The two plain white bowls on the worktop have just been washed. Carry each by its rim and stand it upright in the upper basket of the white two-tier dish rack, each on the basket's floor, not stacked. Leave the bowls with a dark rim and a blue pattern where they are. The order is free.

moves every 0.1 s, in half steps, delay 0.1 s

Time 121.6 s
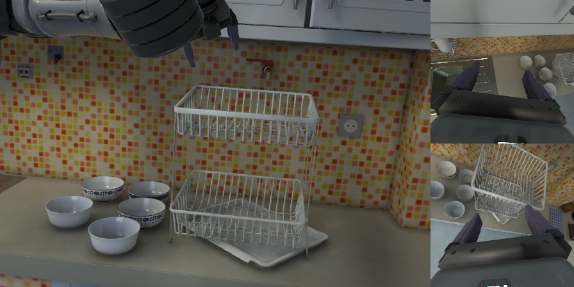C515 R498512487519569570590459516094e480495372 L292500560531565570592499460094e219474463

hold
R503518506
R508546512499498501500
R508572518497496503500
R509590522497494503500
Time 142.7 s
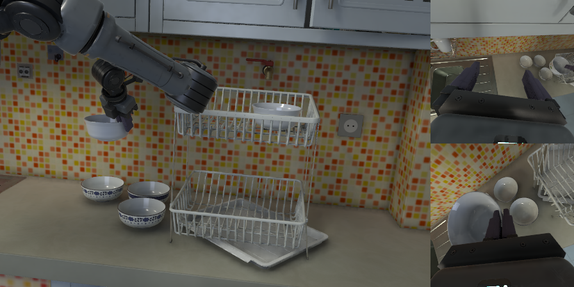C515 R436571561512579561587522455008e487530477 L292500560531565570592499460094e219474463

R550432499500516500500e535372516
R552428496500516500500e531376502
R559422495499520501500e522380493
R565416494499522501500e518386481 Le500500500
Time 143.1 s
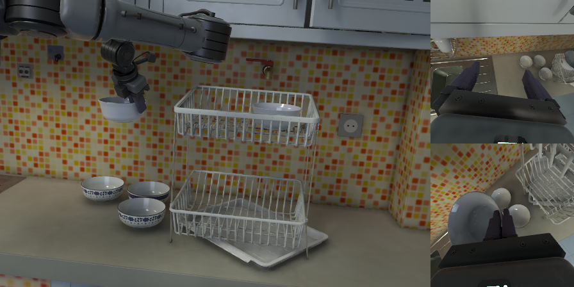C515 R447556560519579559581521445008e494504481 L292500560531565570592499460094e219474463

R570412491501522501500e516394468
R573414491501520501500e512406460
R579420488500520500500e511424456
R581426485501520499500e511436450
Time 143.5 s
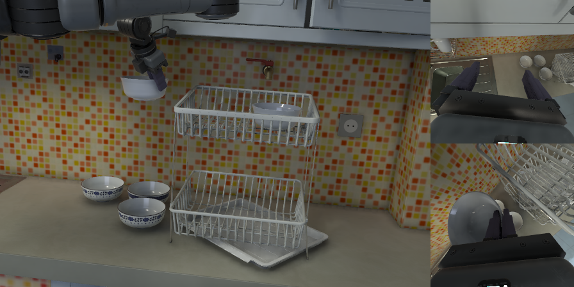C515 R463538558528579554571521432008e497481475 L292500560531565570592499460094e219474463

R577440484503516500500e511456450
R562458486501512501500e511478458
R532478494
R508492500
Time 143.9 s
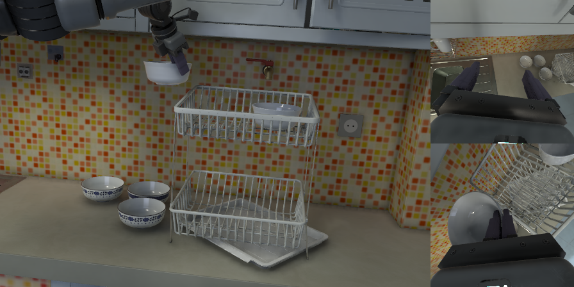C515 R478527555533579551563522425008e500471465 L292500560531565570592499460094e219474463

hold
hold
R532494494e512506473
R569488487503500503500e523520445
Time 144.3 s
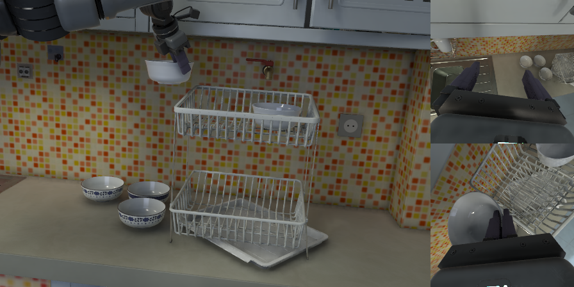C515 R478527555534579551563522425008e500471464 L292500560531565570592499460094e219474463

R593490482e530538429
R598498482506500503500e525548431
R597514480e521550433
R594528481504500501500e516548438
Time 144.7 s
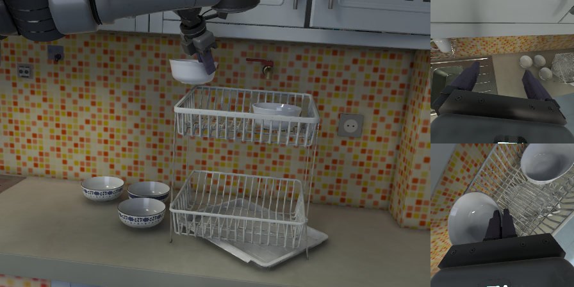C515 R499526551532579553562524426008e505478451 L292500560531565570592499460094e219474463

R584550482503500503500e511544447
R570570486
R549582491
R529582495
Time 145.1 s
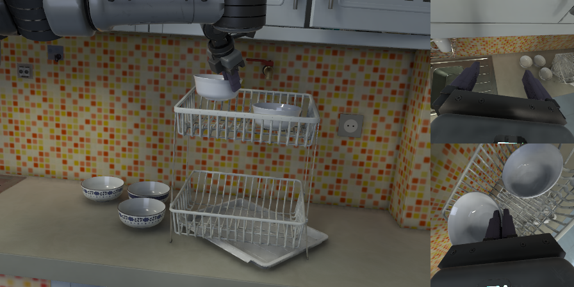C515 R516539548531579553562526426008e508487439 L292500560531565570592499460094e219474463

R513568498
R503552500
R499534501
R497520500
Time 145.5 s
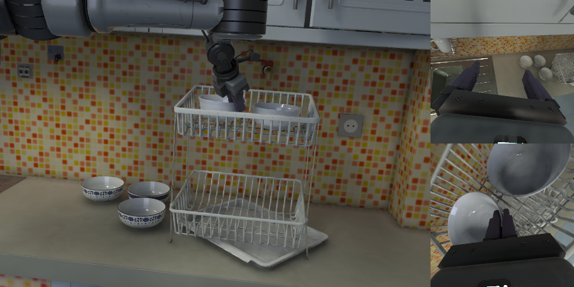C515 R519553547532578553562526426008e508491437 L292500560531565570592499460094e219474463

R497508500
hold
R500500500
hold
R500500500500500500518
hold
